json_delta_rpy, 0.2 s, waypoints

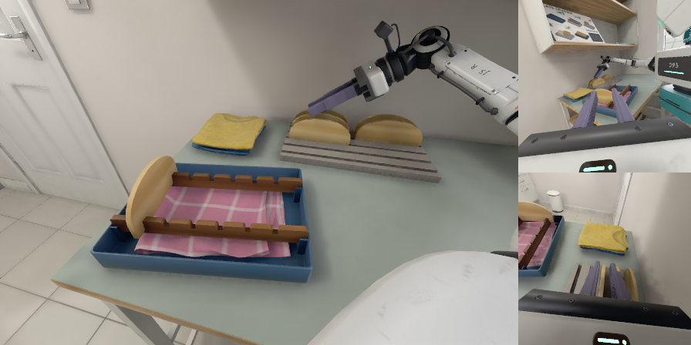R 500 -505 114, 64 52 -57, 63 -78 0, 23. L 492 178 179, -13 -99 -1, -99 13 0, 35. Base. Head -37 38. Camera 139 -52 333, 63 -47 -61, -60 -80 0

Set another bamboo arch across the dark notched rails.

{"right": {"position": {"x": 0.6, "y": 0.7, "z": -0.4}, "rotation": {"roll": 0.0, "pitch": 0.0, "yaw": 1.0}}, "left": {"position": {"x": -0.1, "y": -0.8, "z": -0.7}, "rotation": {"roll": -0.2, "pitch": -0.4, "yaw": 0.0}}}
